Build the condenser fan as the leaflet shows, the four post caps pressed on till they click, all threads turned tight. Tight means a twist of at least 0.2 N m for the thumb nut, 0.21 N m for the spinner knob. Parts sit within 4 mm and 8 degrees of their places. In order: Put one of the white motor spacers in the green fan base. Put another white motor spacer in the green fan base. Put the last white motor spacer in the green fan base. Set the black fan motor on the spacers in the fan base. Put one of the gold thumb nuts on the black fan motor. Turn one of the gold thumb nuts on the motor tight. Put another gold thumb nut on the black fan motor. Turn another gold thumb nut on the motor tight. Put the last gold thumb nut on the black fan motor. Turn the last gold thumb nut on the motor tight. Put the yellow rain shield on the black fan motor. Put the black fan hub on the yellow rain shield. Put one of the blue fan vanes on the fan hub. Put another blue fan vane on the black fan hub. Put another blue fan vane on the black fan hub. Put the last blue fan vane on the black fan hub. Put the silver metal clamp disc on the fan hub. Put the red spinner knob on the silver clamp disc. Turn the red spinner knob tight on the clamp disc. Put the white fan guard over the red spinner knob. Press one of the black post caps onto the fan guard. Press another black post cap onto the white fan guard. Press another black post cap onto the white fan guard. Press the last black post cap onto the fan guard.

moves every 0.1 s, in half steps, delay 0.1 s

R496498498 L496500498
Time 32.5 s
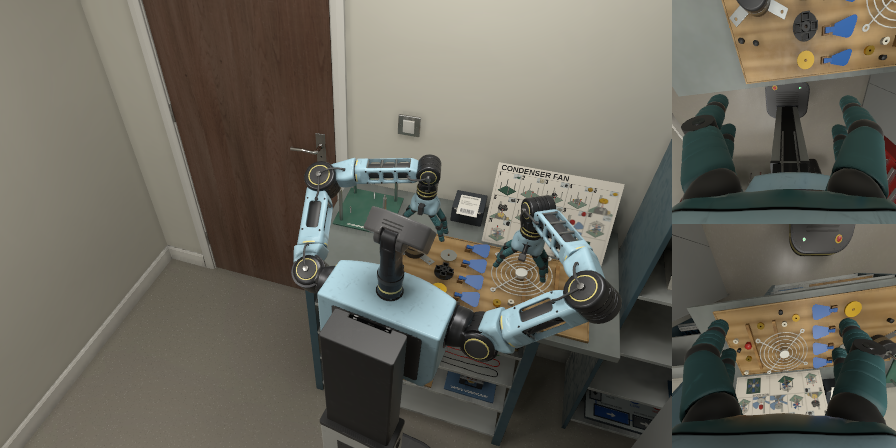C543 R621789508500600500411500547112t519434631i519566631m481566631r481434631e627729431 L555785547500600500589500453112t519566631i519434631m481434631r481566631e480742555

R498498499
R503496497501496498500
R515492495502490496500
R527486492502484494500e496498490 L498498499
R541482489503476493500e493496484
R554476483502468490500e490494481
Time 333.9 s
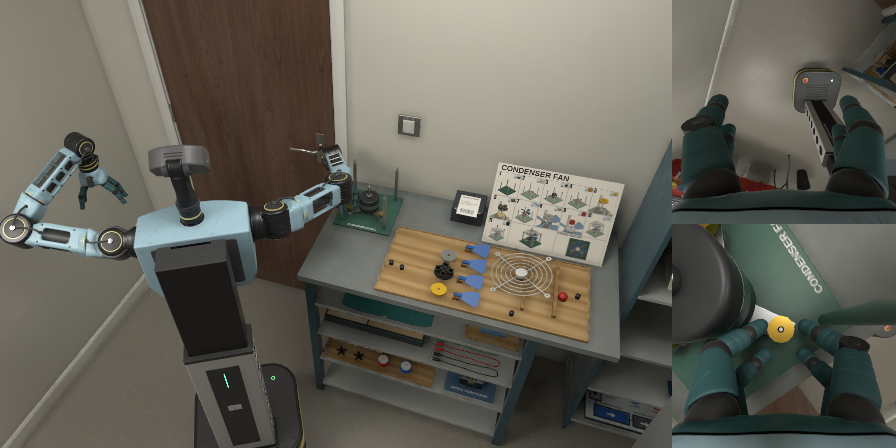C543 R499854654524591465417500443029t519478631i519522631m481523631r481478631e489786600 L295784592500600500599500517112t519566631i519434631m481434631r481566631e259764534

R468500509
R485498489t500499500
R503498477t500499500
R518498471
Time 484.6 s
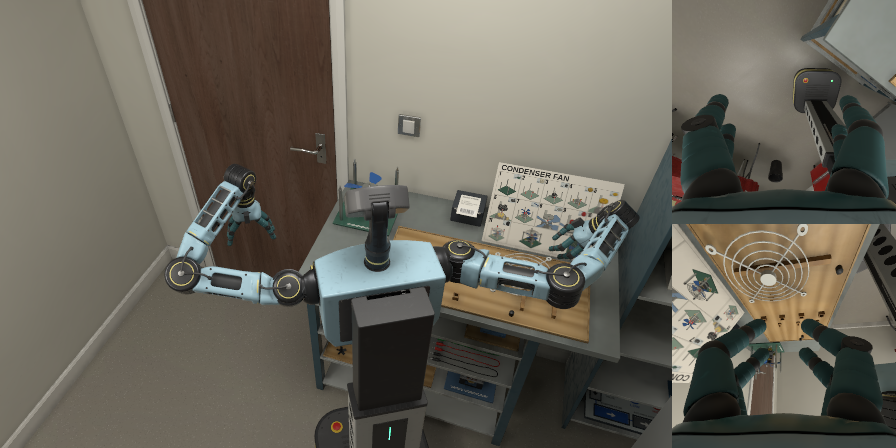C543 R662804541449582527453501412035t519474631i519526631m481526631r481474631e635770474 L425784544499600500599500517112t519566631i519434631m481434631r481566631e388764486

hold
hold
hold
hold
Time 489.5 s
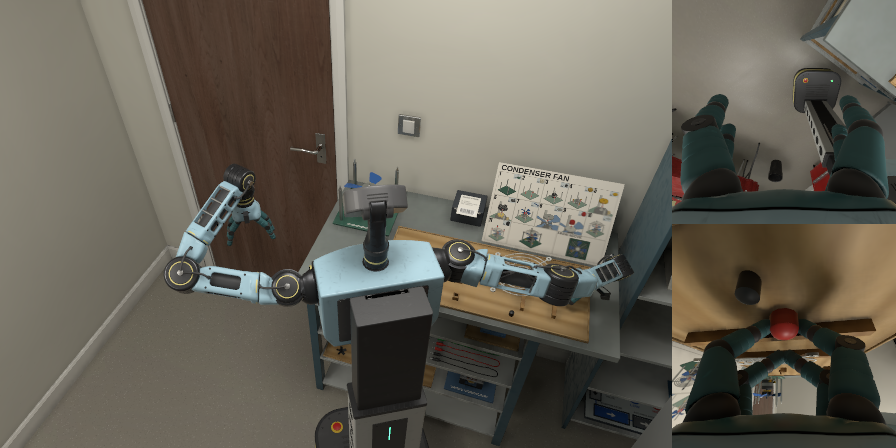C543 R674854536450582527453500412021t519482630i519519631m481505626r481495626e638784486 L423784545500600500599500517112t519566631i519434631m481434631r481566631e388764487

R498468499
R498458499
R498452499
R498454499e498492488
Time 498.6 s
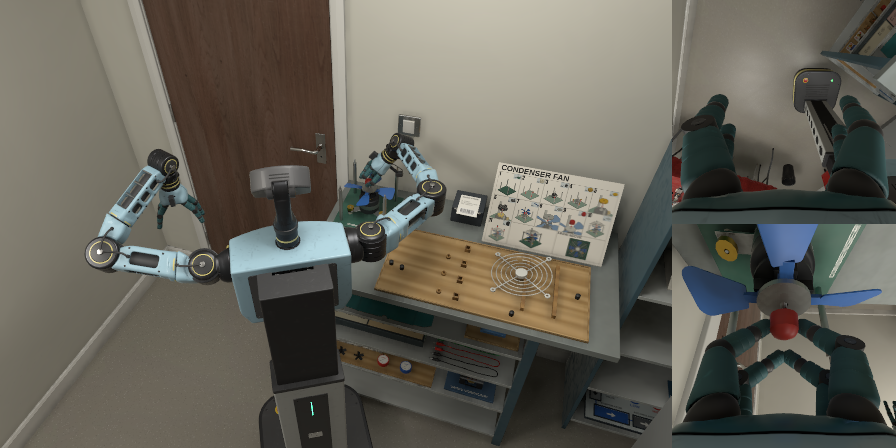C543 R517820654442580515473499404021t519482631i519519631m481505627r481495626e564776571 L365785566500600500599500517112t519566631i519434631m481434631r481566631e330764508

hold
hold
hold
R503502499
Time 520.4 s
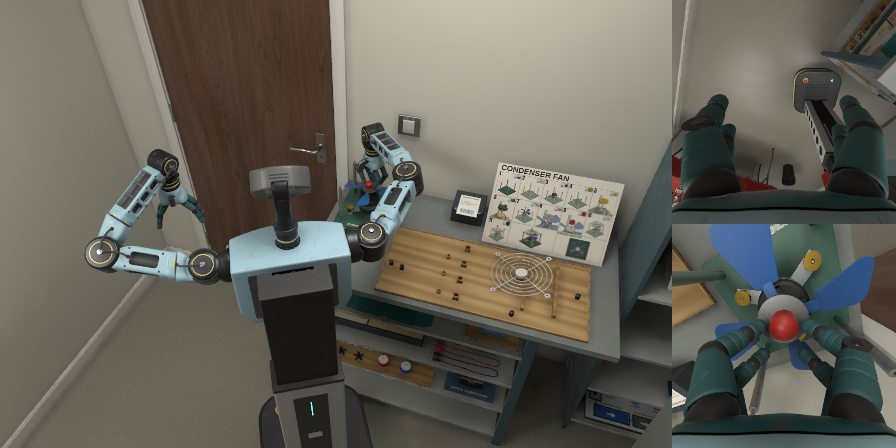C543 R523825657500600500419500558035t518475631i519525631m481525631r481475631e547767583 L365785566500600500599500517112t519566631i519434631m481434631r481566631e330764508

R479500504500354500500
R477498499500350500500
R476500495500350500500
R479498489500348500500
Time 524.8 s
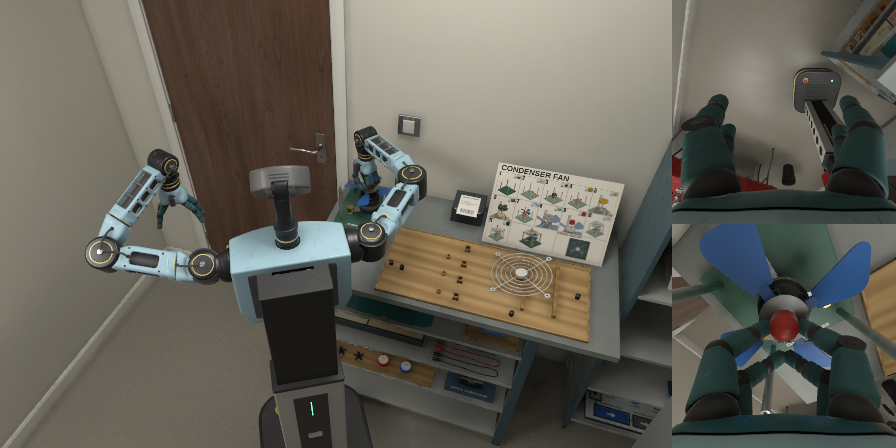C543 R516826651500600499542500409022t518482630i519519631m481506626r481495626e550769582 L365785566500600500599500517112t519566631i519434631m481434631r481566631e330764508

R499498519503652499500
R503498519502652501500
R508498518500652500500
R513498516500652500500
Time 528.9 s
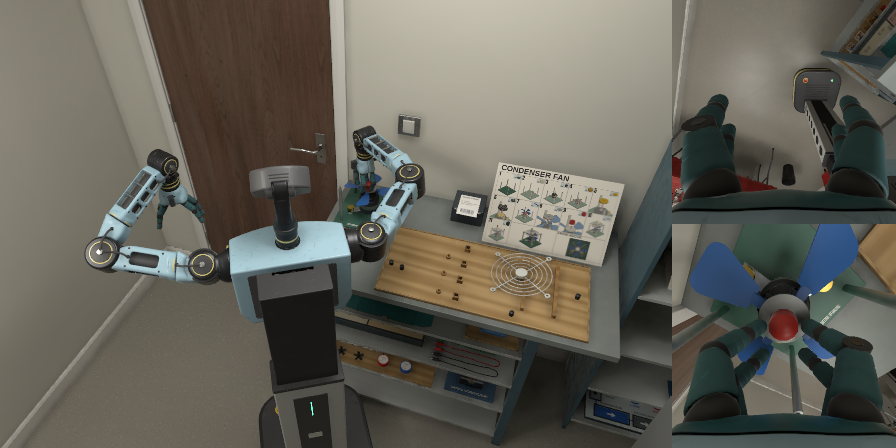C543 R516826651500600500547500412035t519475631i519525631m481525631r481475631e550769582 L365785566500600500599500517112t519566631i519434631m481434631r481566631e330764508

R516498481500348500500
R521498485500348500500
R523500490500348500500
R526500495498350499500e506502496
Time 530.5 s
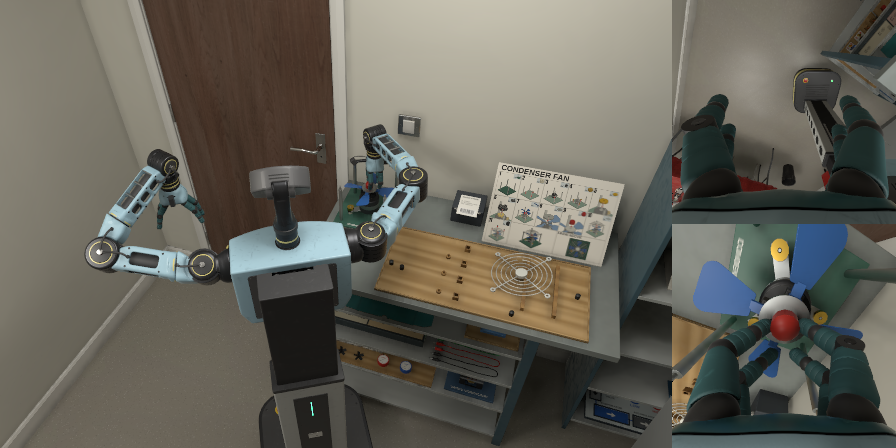C543 R525826653500600500493500600023t519481631i519520631m481511629r481488629e551771581 L365785566500600500599500517112t519566631i519434631m481434631r481566631e330764508

R500498494500526500500t500519491m500480488r500522487
R499496487500570500500t500522491i500468484m500483491r500517491
R496496479500614500500
R493496475500638500500e512490492
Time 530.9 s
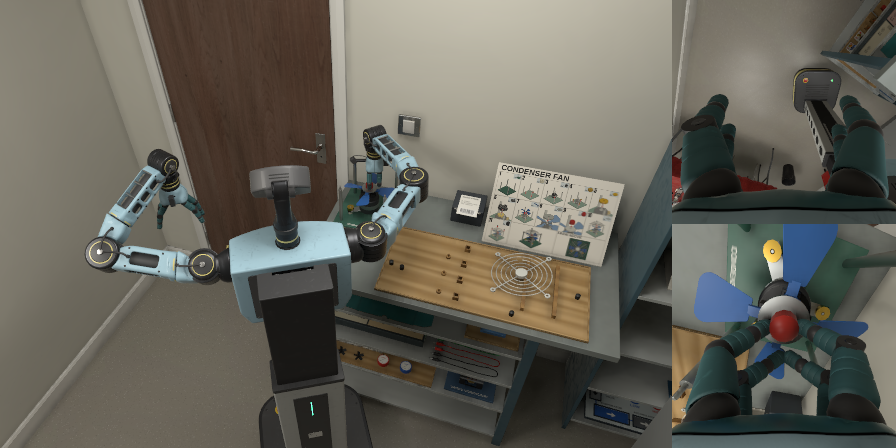C543 R525826652500600500523500597021t519482630i519519631m481506626r481495626e553771580 L365785566500600500599500517112t519566631i519434631m481434631r481566631e330764508

R488498478500648500500
R484498481500652500500
R481498484500652500500
R479498489500652500500
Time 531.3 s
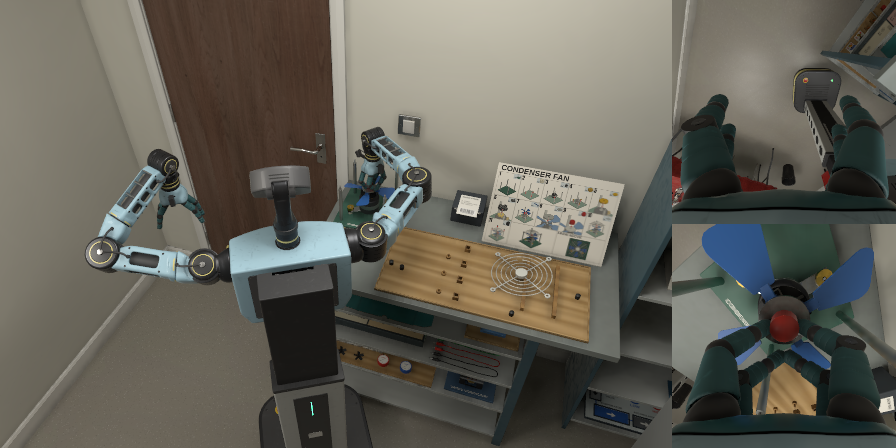C543 R522826649500600500588500547021t519482630i519519631m481506626r481495626e554770579 L365785566500600500599500517112t519566631i519434631m481434631r481566631e330764508

R477498493500652500500
R477498497500652500500
R477498504500652500500
R480498507500652500500e479494513
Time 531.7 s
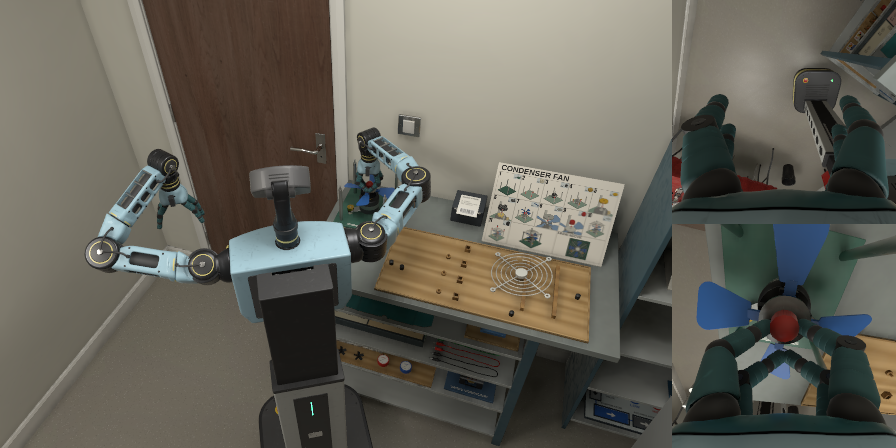C543 R519826649500600499593500463021t519482630i519519631m481506626r481495626e553770580 L365785566500600500599500517112t519566631i519434631m481434631r481566631e330764508

R482498512501652498500e474492515
R485498515501652498500
R491498518501652498500
R494498519502652501500
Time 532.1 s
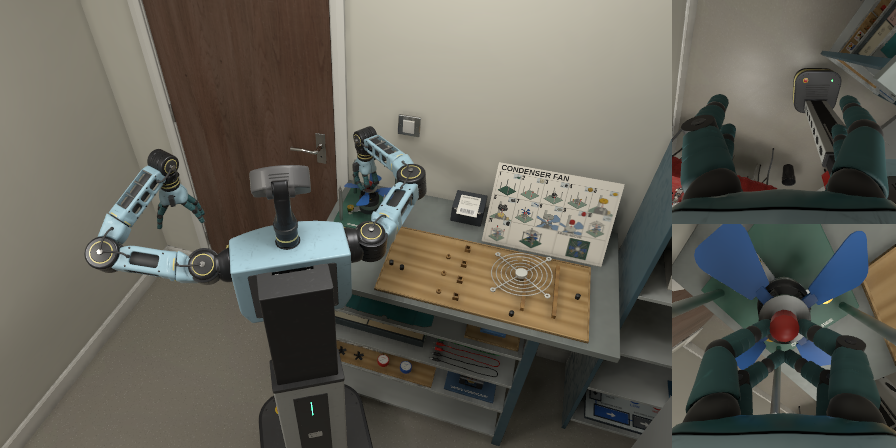C543 R516826652500600500532500405021t519482630i519519631m481506626r481495626e549769582 L365785566500600500599500517112t519566631i519434631m481434631r481566631e330764508

R501498520502652501500
R505498519501652498500
R510498517501652498500
R514498514501652498500
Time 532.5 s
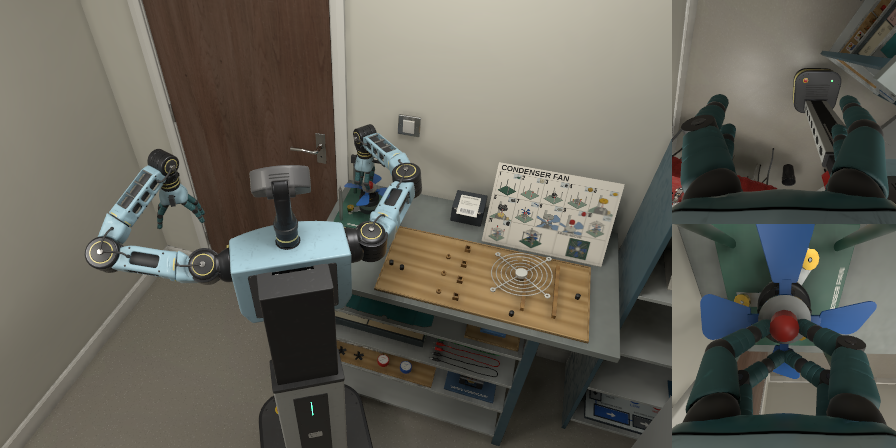C543 R517826656500600500449500414021t519482630i519519631m481506626r481495626e546769584 L365785566500600500599500517112t519566631i519434631m481434631r481566631e330764508

R517498511500652500500
R521498506500652500500e490492504
R523498503500652500500
R523496496501652498500
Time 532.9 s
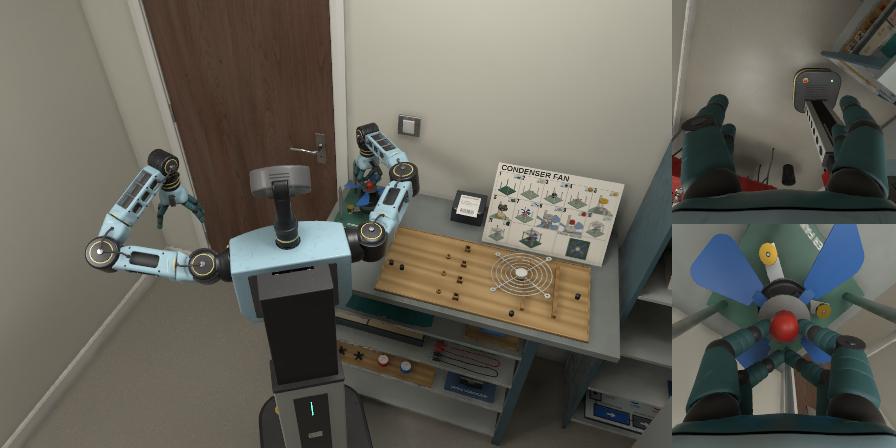C543 R520826658500600500401500483021t518482631i519519631m481506626r481495626e544768585 L365785566500600500599500517112t519566631i519434631m481434631r481566631e330764508

R523496492501652498500
R522498488501652498500
R516498487500626500500t500511496i500483493m500491495r500509495
R511498489500580500500t500499500i500499500m500499500r500499500
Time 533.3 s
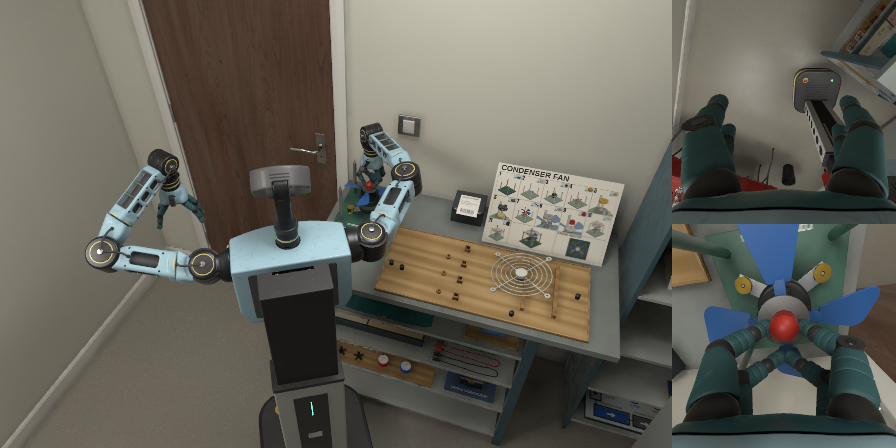C543 R523826657500600500422500562022t518482631i519519631m481506626r481495627e547767583 L365785566500600500599500517112t519566631i519434631m481434631r481566631e330764508

Rt500498500i500502500m500502500r500498500
R502498496t500496500i500504500m500504500r500496500
Rt500494500i500506500m500511502r500489502
Rt500493500i500506500m500513503r500486503
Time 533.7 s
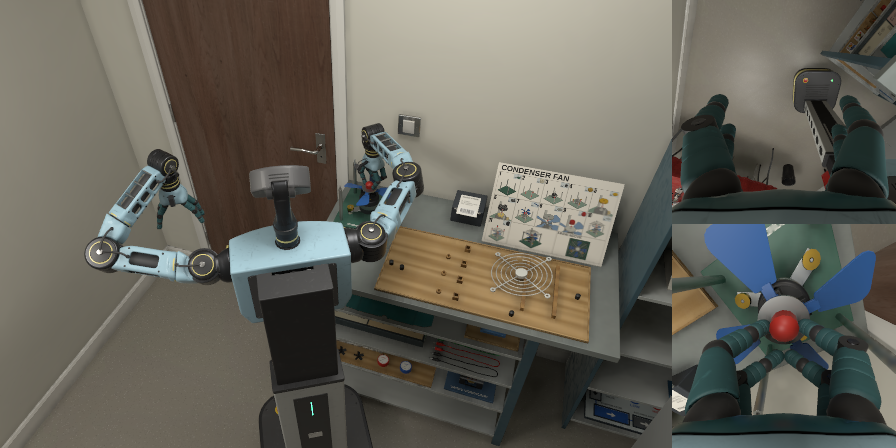C543 R524826656500600500433500574030t518477631i519523631m481510627r481490627e547767583 L365785566500600500599500517112t519566631i519434631m481434631r481566631e330764508

Rt500497500i500502500m500513503r500487503
Rm500510502r500490502
Rt500502500m500506502r500494502
Rm500504501
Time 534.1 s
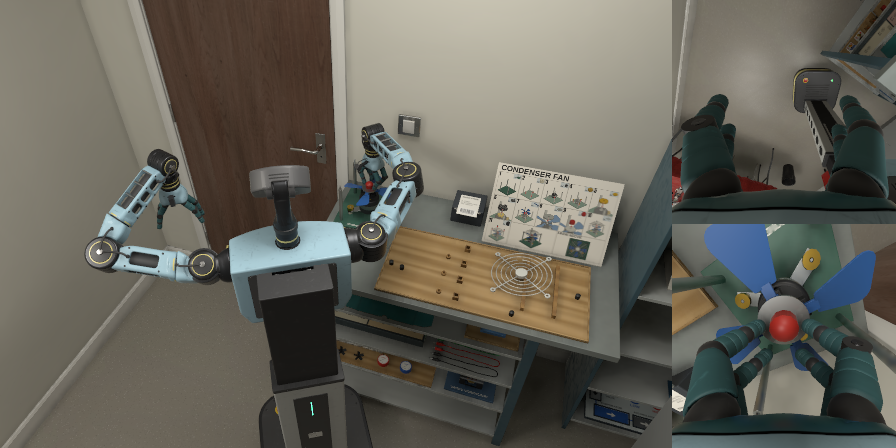C543 R524826656500600500433500574036t518474631i519526631m481523630r481477630e547767583 L365785566500600500599500517112t519566631i519434631m481434631r481566631e330764508

Rr500498501
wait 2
R495498502500452500500
R487498505500404500500
R480498507500366500500
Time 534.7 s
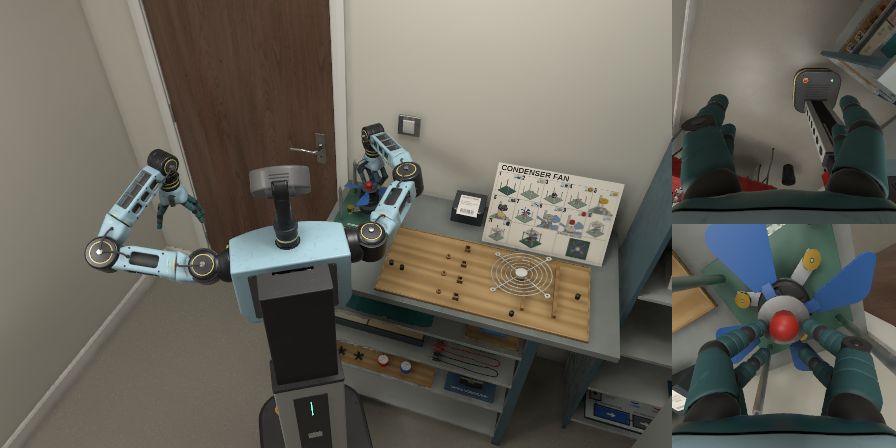C543 R523826656500600500424500565034t518475631i519526631m481525631r481476631e546768584 L365785566500600500599500517112t519566631i519434631m481434631r481566631e330764508

R477500504500354500500
R477500499500350500500
R478498495500350500500
R479498489500348500500
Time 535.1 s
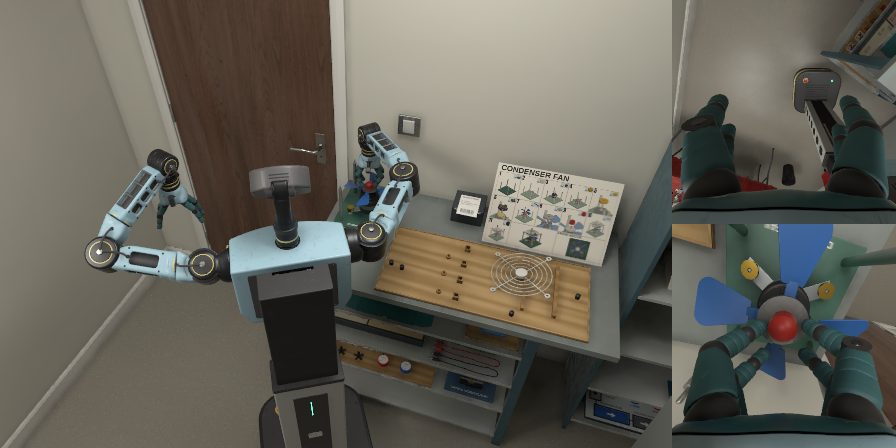C543 R520826657500600500401500489034t518475631i519526631m481525631r481476631e544769585 L365785566500600500599500517112t519566631i519434631m481434631r481566631e330764508

R480498485499348502500
R484500481499348502500e509500495
R488500478499350502500e511496494
R493500475500350500500
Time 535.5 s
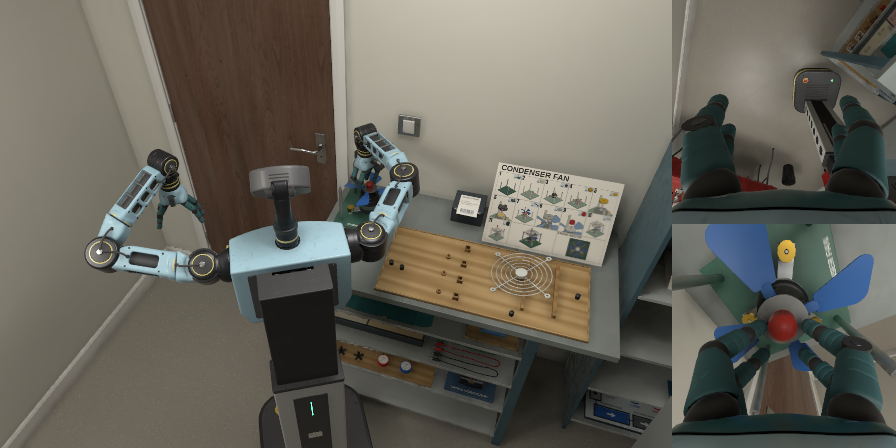C543 R516826655500600500444500417034t518475631i519526631m481525631r481476631e546769584 L365785566500600500599500517112t519566631i519434631m481434631r481566631e330764508

R497498475500348500500
R502498475500348500500
R506498474499348502500
R512500477499350502500
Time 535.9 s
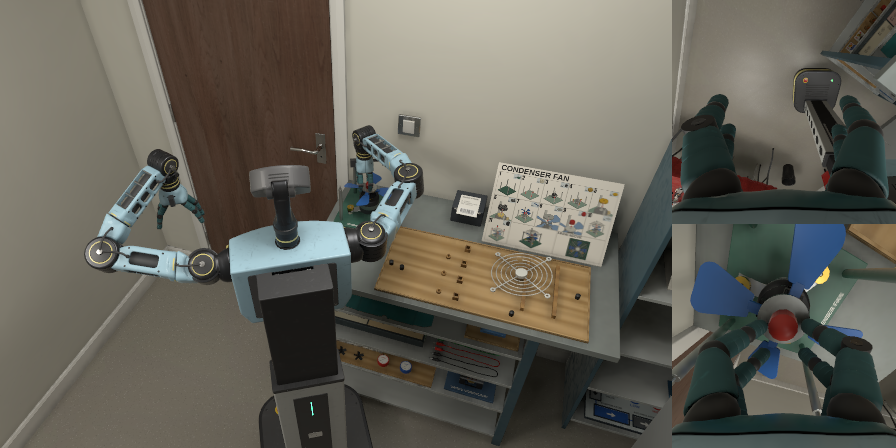C543 R516826652500600500527500404034t518475631i519526631m481525631r481476631e550769582 L365785566500600500599500517112t519566631i519434631m481434631r481566631e330764508

R517498479499350502500
R522500483500348500500
R522500488500348500500
R523500492500348500500e509498495
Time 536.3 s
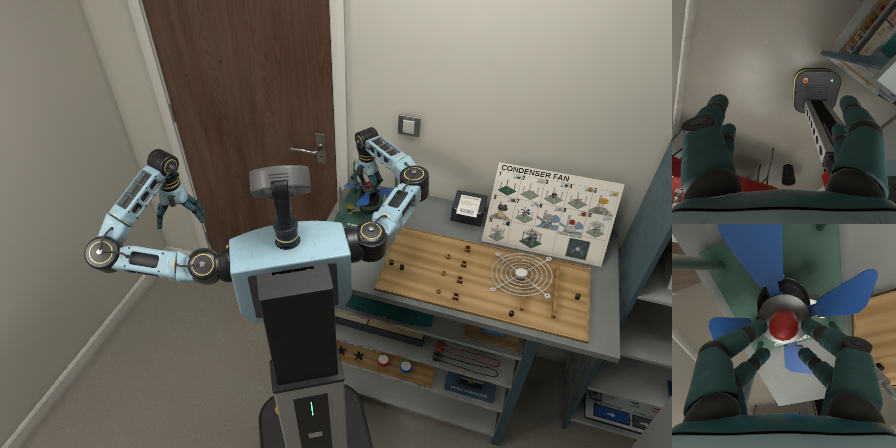C543 R519826649500600500591500458034t518475631i519526631m481525631r481476631e553770580 L365785566500600500599500517112t519566631i519434631m481434631r481566631e330764508

R524498499500350500500
R524498504500350500500
R523498507500348500500
R520498510500348500500
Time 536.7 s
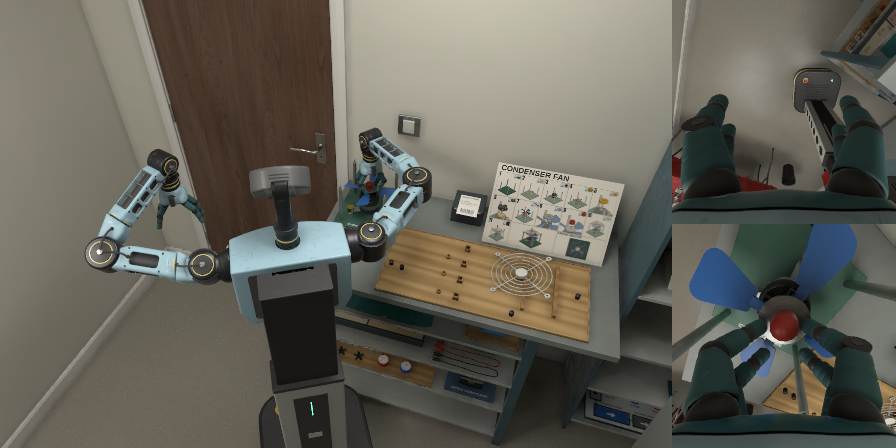C543 R522826649500600500591500541034t518475631i519526631m481525631r481476631e554770579 L365785566500600500599500517112t519566631i519434631m481434631r481566631e330764508

R515500515500348500500
R511500520500348500500
R507500520500356500500t500505500i500494500m500495500r500506500
R503498514500396500500t500511500i500488500m500489500r500511500
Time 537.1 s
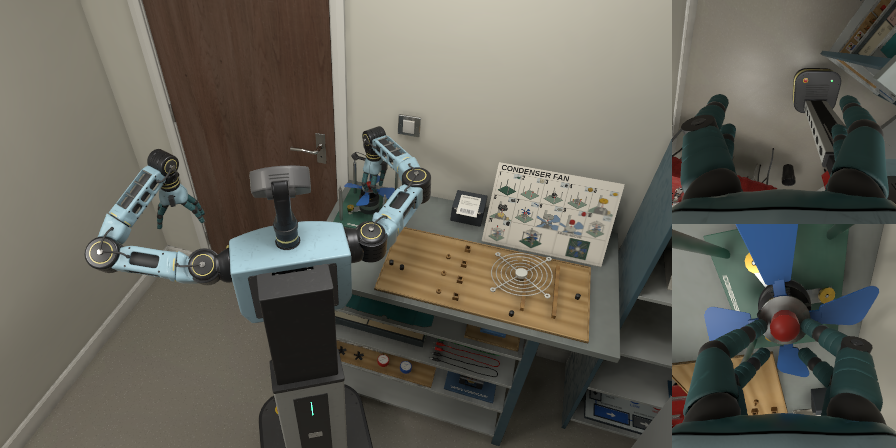C543 R525826652500600500527500596034t518475631i519525631m481525631r481476631e552771580 L365785566500600500599500517112t519566631i519434631m481434631r481566631e330764508

Rt500509500i500491500m500491500r500508500
Rt500504499i500492498m500493498r500508498
R501500498500494500500t500511495i500481492m500485493r500516492
Rt500518491i500470484m500476487r500525486
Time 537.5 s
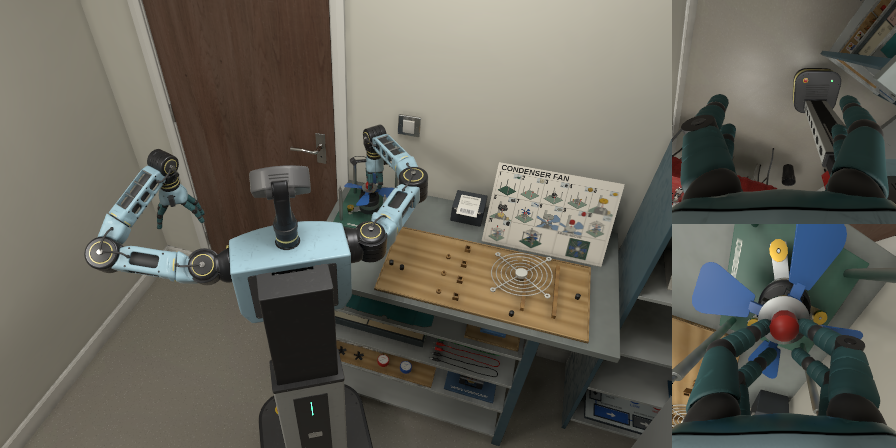C543 R525826653500600500493500600024t518481631i519521632m481515630r481485631e551771581 L365785566500600500599500517112t519566631i519434631m481434631r481566631e330764508

R502500496500508500500t500519491i500469484m500478488r500523487
R500498489500548500500t500522490i500468483m500482490r500518490e503492497
R499498482500594500500t500522491i500468484m500483491r500517491
R495498476500630500500t500521491
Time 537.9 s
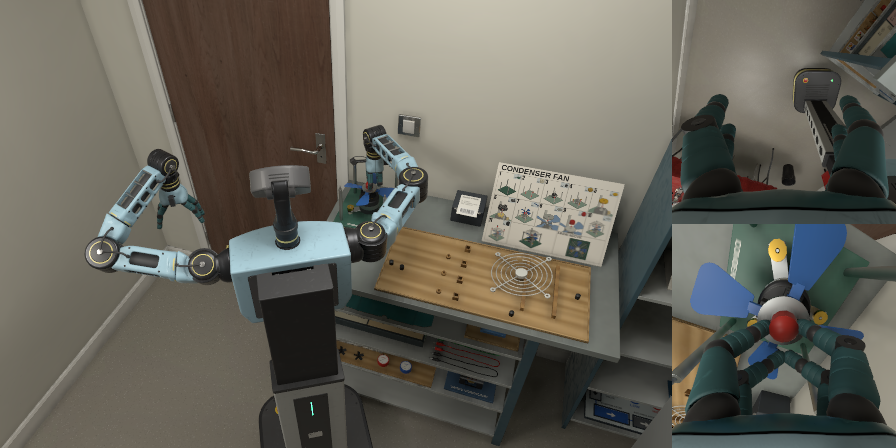C543 R525826653500600500506500600021t518482630i519519631m481506626r481495626e552770580 L365785566500600500599500517112t519566631i519434631m481434631r481566631e330764508

R491498475500646500500
R486498477500650500500
R482498480500652500500
R480498485500652500500
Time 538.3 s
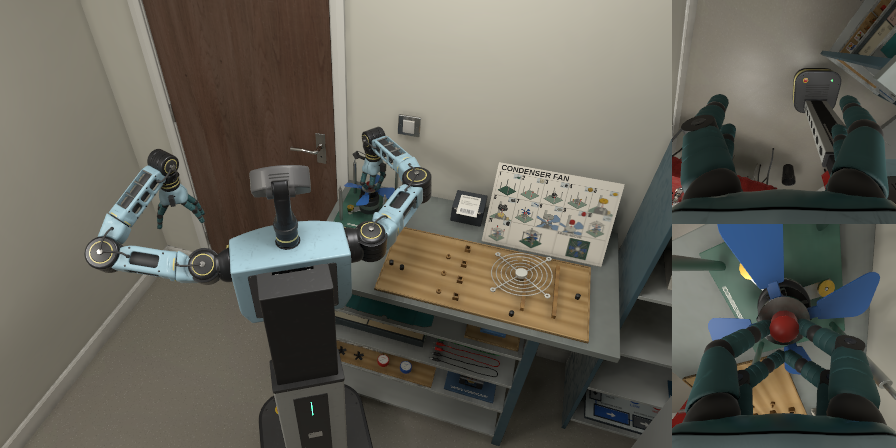C543 R523826650500600500576500564021t518482630i519519631m481506626r481495626e554770579 L365785566500600500599500517112t519566631i519434631m481434631r481566631e330764508

R479498489500652500500e491492507
R476498495500652500500
R477498499500652500500
R479498504500652500500
